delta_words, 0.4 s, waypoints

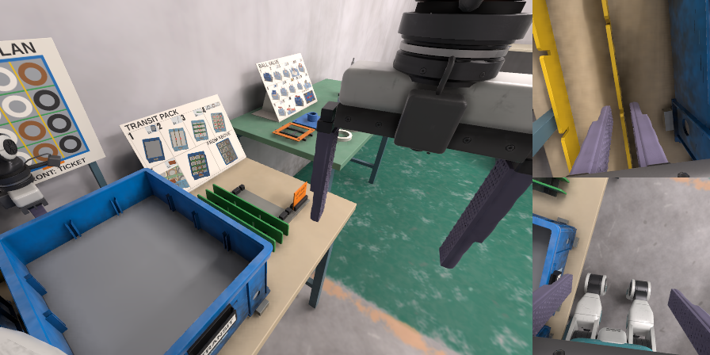R 126 204 186, 0 100 0, 89 0 -47, 128. L -591 508 451, 0 100 0, 79 0 -61, 24. Base. Camera 1292, 0 58 81, 100 0 0

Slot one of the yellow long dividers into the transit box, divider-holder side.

R right 0 L down 18 away 1 tipaway 0
